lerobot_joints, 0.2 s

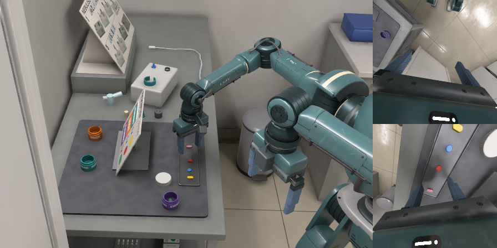R joints 101 99 -115 105 -96 77 -89, 314 -520 930, 0 0 -100, 99 11 0, 60. L joints 122 7 -92 79 -59 98 -107, 415 -31 1227, 0 0 -100, 0 100 0, 110. Torso joints 446. Base. Camera 910 430 1880, -41 -68 -61, -87 49 4
{"right_j1.pos": 101.5, "right_j2.pos": 98.8, "right_j3.pos": -115.2, "right_j4.pos": 105.4, "right_j5.pos": -95.7, "right_j6.pos": 77.3, "right_j7.pos": -88.8, "right_grip.pos": 54, "left_j1.pos": 122.1, "left_j2.pos": 7.1, "left_j3.pos": -92.3, "left_j4.pos": 78.8, "left_j5.pos": -59.0, "left_j6.pos": 97.6, "left_j7.pos": -106.8, "left_grip.pos": 100, "t1.pos": 445.6, "forward.pos": 0.0, "left.pos": 0.0, "turn_left.pos": 0.0}

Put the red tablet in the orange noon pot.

{"right_j1.pos": 101.0, "right_j2.pos": 96.7, "right_j3.pos": -114.9, "right_j4.pos": 106.5, "right_j5.pos": -95.5, "right_j6.pos": 77.2, "right_j7.pos": -91.7, "right_grip.pos": 24, "left_j1.pos": 122.1, "left_j2.pos": 7.1, "left_j3.pos": -92.3, "left_j4.pos": 78.8, "left_j5.pos": -59.0, "left_j6.pos": 97.6, "left_j7.pos": -106.8, "left_grip.pos": 100, "t1.pos": 445.6, "forward.pos": -0.1, "left.pos": 0.3, "turn_left.pos": 0.0}
